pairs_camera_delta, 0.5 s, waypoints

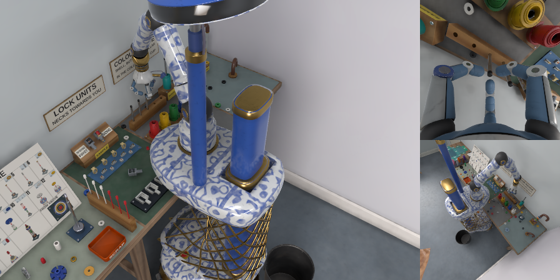R -297 -209 1923, 0 70 72, -54 60 -59, 23, tips 0 -20 132, 17 10 133, -17 10 133. Base. Camera 1376, 0 -69 -72

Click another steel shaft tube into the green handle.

position x=+0 y=+34 z=+35 rotation rx=+0.0 ry=+0.0 rz=+0.0 grip=-1 thumb thumb_x=+0 thumb_y=-1 thumb_z=+0 index index_x=+0 index_y=+0 index_z=+0 middle middle_x=+0 middle_y=+0 middle_z=+0 | base forward=+0 left=+0 turn_left=+0.0
